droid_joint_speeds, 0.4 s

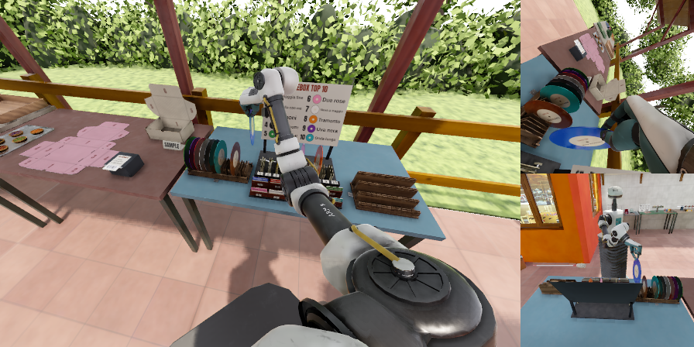R joints 57 23 82 35 -86 -48, 670 -367 351, 43 -23 -87, 72 67 18, 0, tips 14 41 124, 17 51 125, 6 45 62, -10 43 56, -22 42 51. Torso joints 355. Base. Head -32 43. Camera 79 -48 680, 60 -38 -70, -52 -85 1

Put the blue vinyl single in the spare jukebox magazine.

[-0.51, 0.30, 0.07, 0.35, 0.43, -0.12, 1.00, 0.000, 0.000, 0.000, 0.000, 0.000, 0.000, 0.000, 0.000, 0.000, 0.000, 0.000, 0.000, 0.000, 0.000, 0.000, 0.000, 0.000, 0.000, 0.000, 0.00, 0.00]
